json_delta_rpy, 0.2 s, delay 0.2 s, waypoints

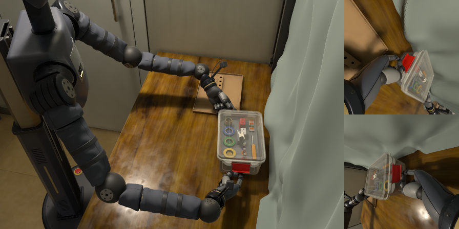R 582 -320 72, 4 99 -15, 84 -11 -53, 0, tips 32 78 94, 30 109 122, 5 40 64, -10 38 58, -22 37 55. L 663 -58 87, -5 -100 -3, -64 1 77, 0, tips 33 -78 94, 29 -110 121, 5 -40 64, -10 -37 59, -22 -38 54. Base. Camera 319 -1022 1123, 8 69 -72, 99 -16 -4

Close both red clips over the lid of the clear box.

{"right": {"position": {"x": 1.3, "y": 5.8, "z": 8.0}, "rotation": {"roll": 0.1, "pitch": 0.1, "yaw": -0.1}, "thumb": {"thumb_x": -0.1, "thumb_y": -0.1, "thumb_z": 0.0}, "index": {"index_x": -1.2, "index_y": 0.4, "index_z": -0.1}, "middle": {"middle_x": 0.0, "middle_y": 0.0, "middle_z": -0.1}, "ring": {"ring_x": -0.1, "ring_y": 0.3, "ring_z": 0.6}, "little": {"little_x": 0.8, "little_y": -0.3, "little_z": 0.5}}, "left": {"position": {"x": -1.7, "y": -6.7, "z": 7.7}, "rotation": {"roll": 0.1, "pitch": 0.0, "yaw": 0.0}, "thumb": {"thumb_x": 0.8, "thumb_y": -0.4, "thumb_z": 0.2}, "index": {"index_x": 0.1, "index_y": -0.8, "index_z": -0.5}, "middle": {"middle_x": 0.0, "middle_y": 0.0, "middle_z": -0.1}, "ring": {"ring_x": 0.0, "ring_y": -0.2, "ring_z": 0.5}, "little": {"little_x": 0.2, "little_y": 0.8, "little_z": 0.1}}, "base": {"forward": 0.1, "left": 0.0, "turn_left": 0.0}}
